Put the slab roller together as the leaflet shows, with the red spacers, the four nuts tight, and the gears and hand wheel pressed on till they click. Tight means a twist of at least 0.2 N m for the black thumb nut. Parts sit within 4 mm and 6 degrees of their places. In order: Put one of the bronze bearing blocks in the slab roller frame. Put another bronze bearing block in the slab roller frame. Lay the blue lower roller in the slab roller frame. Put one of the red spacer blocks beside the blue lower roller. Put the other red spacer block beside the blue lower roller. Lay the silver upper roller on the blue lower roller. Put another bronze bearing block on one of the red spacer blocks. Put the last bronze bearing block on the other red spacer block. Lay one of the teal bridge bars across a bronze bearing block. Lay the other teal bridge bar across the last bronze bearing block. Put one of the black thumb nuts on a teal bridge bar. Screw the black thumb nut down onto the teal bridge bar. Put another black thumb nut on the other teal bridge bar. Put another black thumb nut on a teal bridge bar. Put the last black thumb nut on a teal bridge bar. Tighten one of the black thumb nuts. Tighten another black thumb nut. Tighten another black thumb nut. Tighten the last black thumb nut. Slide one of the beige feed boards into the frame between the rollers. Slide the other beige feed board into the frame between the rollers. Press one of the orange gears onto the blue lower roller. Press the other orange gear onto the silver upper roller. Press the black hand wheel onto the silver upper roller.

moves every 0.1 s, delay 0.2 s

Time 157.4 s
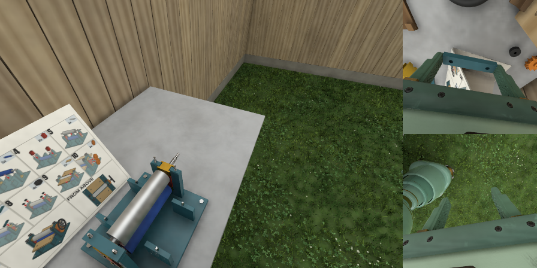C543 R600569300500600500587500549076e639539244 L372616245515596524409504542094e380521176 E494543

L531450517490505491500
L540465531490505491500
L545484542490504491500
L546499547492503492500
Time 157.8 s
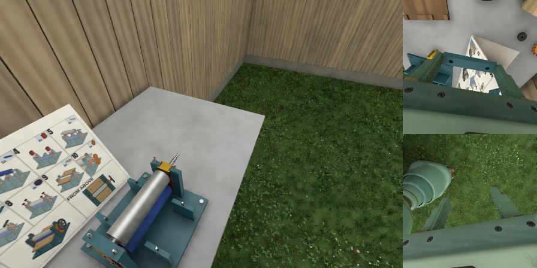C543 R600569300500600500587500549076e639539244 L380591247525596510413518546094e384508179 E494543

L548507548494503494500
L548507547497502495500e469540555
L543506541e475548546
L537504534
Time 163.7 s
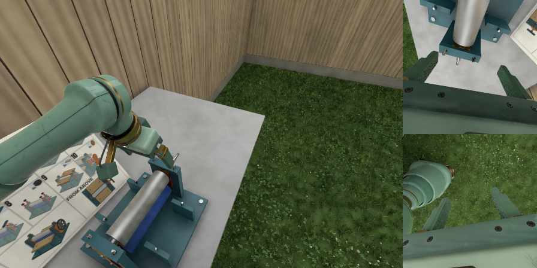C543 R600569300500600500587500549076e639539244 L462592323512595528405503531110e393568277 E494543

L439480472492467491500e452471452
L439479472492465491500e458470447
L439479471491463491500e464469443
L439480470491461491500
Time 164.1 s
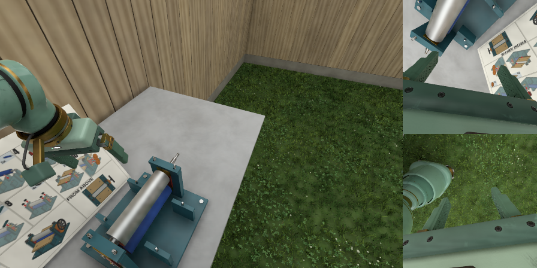C543 R600569300500600500587500549076e639539244 L440584313512596525401514493110e377559263 E494543

L439481470491460491500
L438483470491459492500
L438485470491458493500
L437488469491457493500
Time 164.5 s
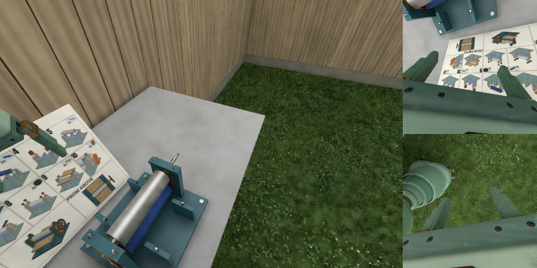C543 R600569300500600500587500549076e639539244 L415576301512597520422522441110e364547238 E494543

L437490469491456494500
L436495468492456495500
L437499468492457496500
L437506468493457496500
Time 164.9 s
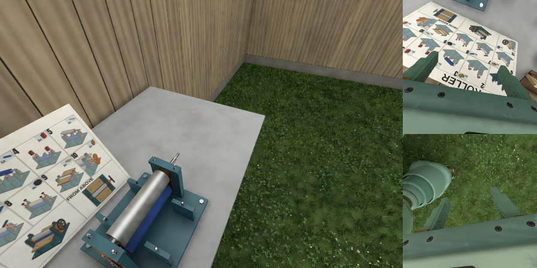C543 R600569300500600500587500549076e639539244 L386570287511598515481517403110e364533208 E494543

L439512469493458497500e510486471
L441521469494460498500e508492478
L446530470495461498500e507495483
L453542471495463499500e505498488
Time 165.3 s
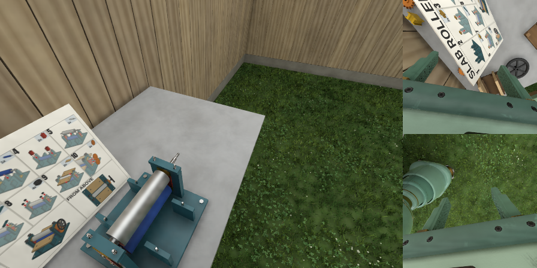C543 R600569300500600500587500549076e639539244 L361573274509599512541507409110e368527196 E494543

L463551472495466500500
L475558475496469500500
L486561478497473500500
L497560482499481501500e499507499
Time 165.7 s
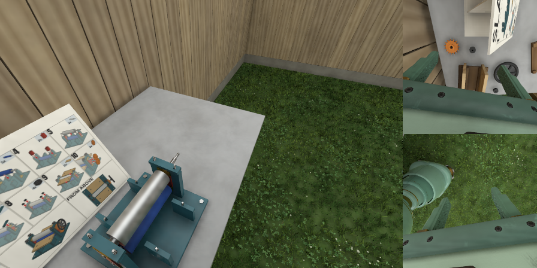C543 R600569300500600500587500549076e639539244 L344592262506599509581500441110e370526192 E494543

L505555485499490501500e498509500
L508541490500496501500e498507501
L508527495
L507517497
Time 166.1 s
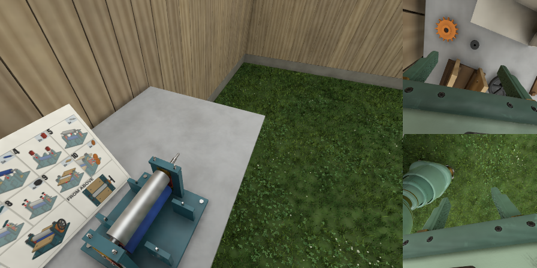C543 R600569300500600500587500549076e639539244 L342613255504600508593499462110e369529192 E494543

L505513498
hold
L501502500
hold
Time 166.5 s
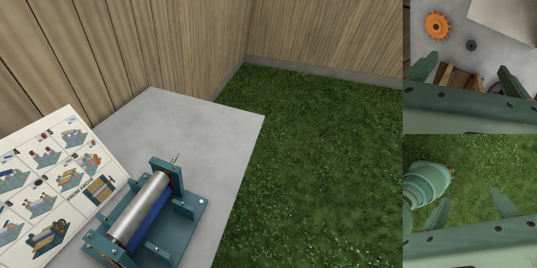C543 R600570300500600500587500549076e639539244 L345623254504600508593499463110e368530193 E494543

hold
L501508503500500500460
L502517506500500500460
L503522507500500500460
L503522506500500500467
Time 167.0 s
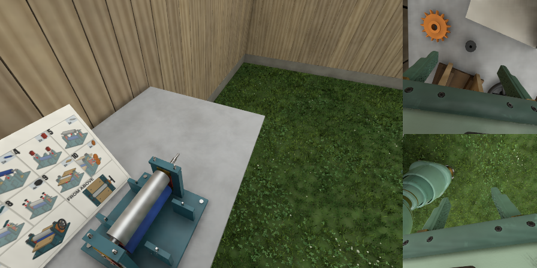C543 R600570300500600500587500549076e639539244 L345625255503600508593500463092e367531196 E494543

L502521505
L502521504
L501520503
L501518502
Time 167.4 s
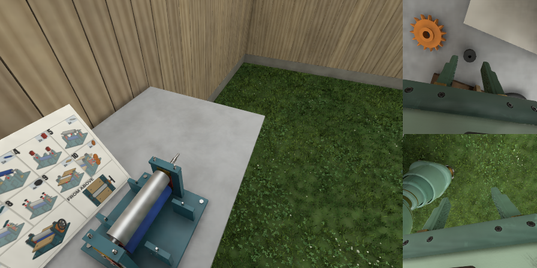C543 R600570300500600500587500549076e639539244 L346633257504600508593499463044e366534200 E494543

L501511501
hold
hold
hold
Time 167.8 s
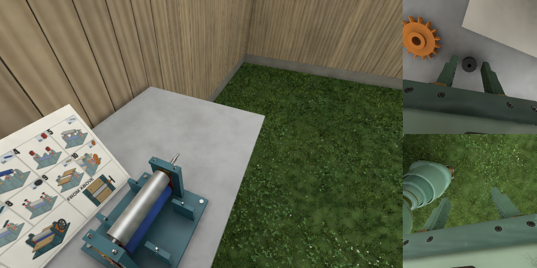C543 R600570300500600500587500549076e639539244 L347641258504600508593499463044e365537204 E494543

L500500500501501500476
hold
L500499500500500500500
hold
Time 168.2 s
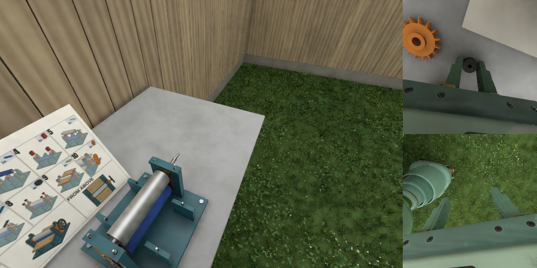C543 R600570300500600500587500549076e639539244 L347641258504600508593500462026e364537204 E494543

L500500500500500500493
hold
L499493500
L497479501e503496489
L490465506501504500500e504495486
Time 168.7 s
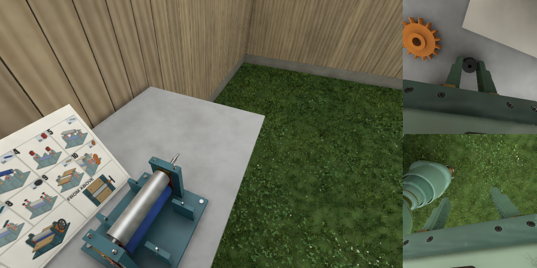C543 R600570300500600500587500549076e639539244 L347641258504600508593500462026e364537204 E494543

L480454515502510500500e502497493
L477447523503517500500e500499500
L481443528505523500500e499501503
L490440530508527500500e499501503
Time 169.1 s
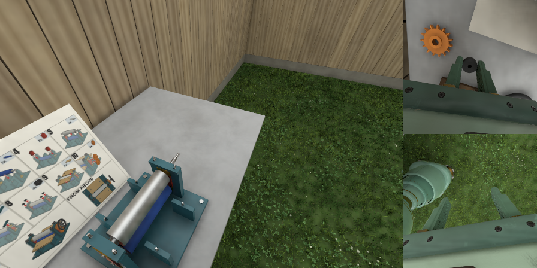C543 R600569300500600500587500549076e639539244 L341625262504599510589501454026e366535200 E494543

L498439531510531500500e499504503
L506439532512533500500
L513439534513535501500
L522442534514535503500
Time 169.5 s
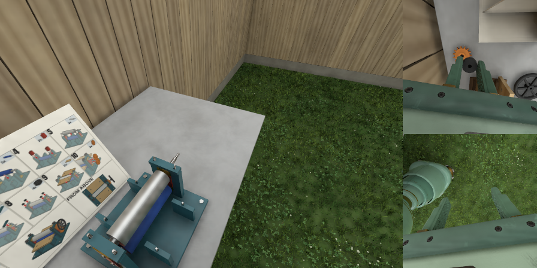C543 R600569300500600500587500549076e639539244 L337603273509598517568507427026e365535201 E494543

L530445534515535504500
L538451533514535505500
L546459533513534506500
L554471532512532507500
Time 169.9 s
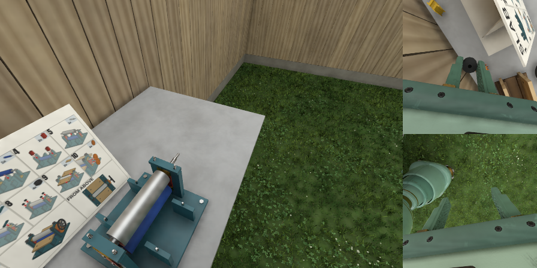C543 R600569300500600500587500549076e639539244 L347577288518593531519528406026e364536206 E494543

L560483530510529507500
L562494527507526507500
L563503525504523508500
L563511523501519507500
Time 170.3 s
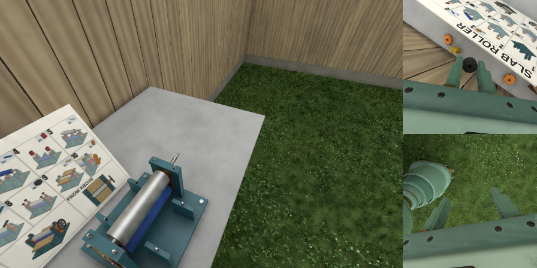C543 R600569300500600500587500549076e639539244 L370566301524590536474541413026e363538214 E494543

L563516521498514506500
L562519519494507505500e503507548
L561520518492501504500
L560520518490497504500
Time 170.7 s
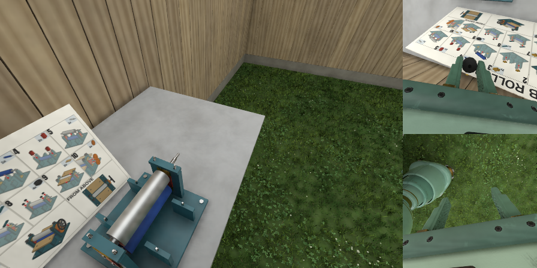C543 R600569300500600500587500549076e639539244 L392570309523592531451538422026e363540226 E494543

L560522518488495504500
L560521518488495504500
L561521517489495504500
L561520517489495504500
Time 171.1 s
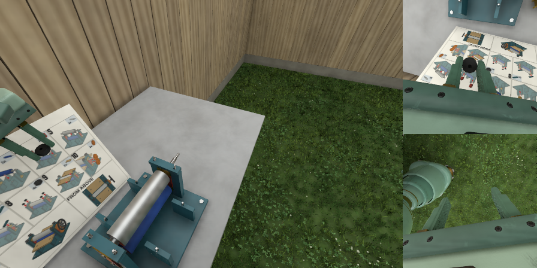C543 R600569300500600500587500549076e639539244 L417579317516597517450523416026e368543250 E494543

L561519518490496503500
L559517518493497502500
L556516518495497501500
L545513514497498500500
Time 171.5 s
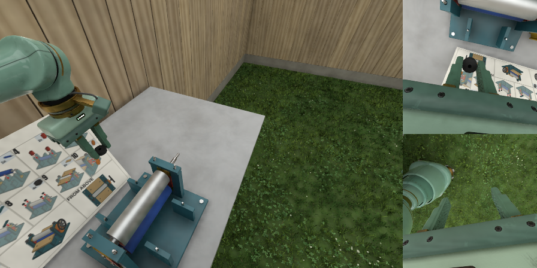C543 R600569300500600500587500549076e639539244 L442588325510600501455506411026e385543276 E494543

L530511510499499500500
L517508506
L512507504
L508505503
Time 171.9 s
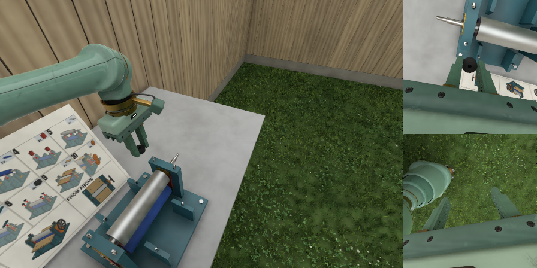C543 R600570300500600500587500549076e638539244 L461594331507600496457499410026e401544288 E494543

hold
hold
hold
hold
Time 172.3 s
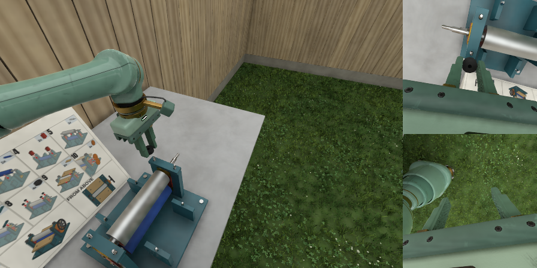C543 R600570300500600500587500549076e638539244 L465596332508600496458500409026e404545290 E494543

hold
L506503497499500500500e504506502
L510506494
L508505495499500500500
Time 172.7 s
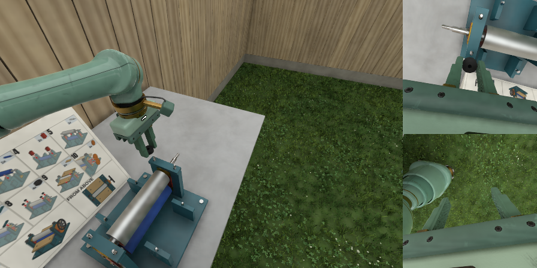C543 R600569300500600500587500549076e639539244 L466597332508600496458500409026e404546290 E494543

hold
hold
hold
L500501499
L501503499500500499500
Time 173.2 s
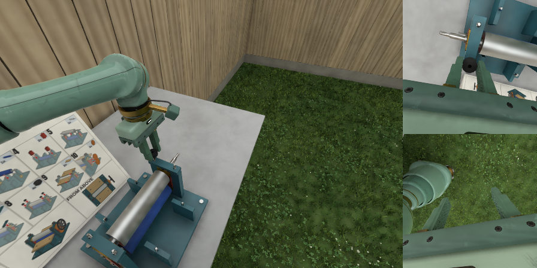C543 R600569300500600500587500549076e639539244 L468598331508600495458499409026e405547291 E494543

L501505499
L500505499
L500506499
L500506499
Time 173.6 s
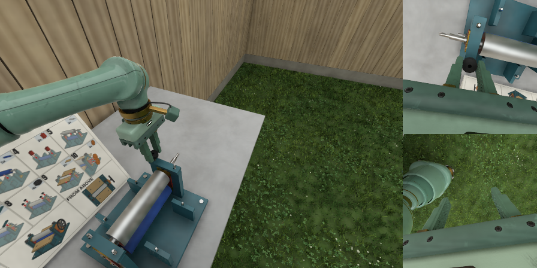C543 R600569300500600500587500549076e639539244 L468600331509599495458499409026e405548290 E494543

L500504499
L500502499
L500499499
hold
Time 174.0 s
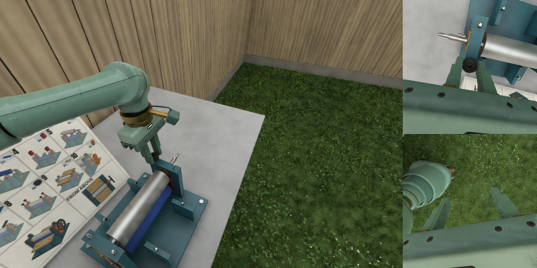C543 R600569300500600500587500549076e639539244 L468601331509599495458500409026e405549290 E494543

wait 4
L500499499500500500518
hold
hold
hold
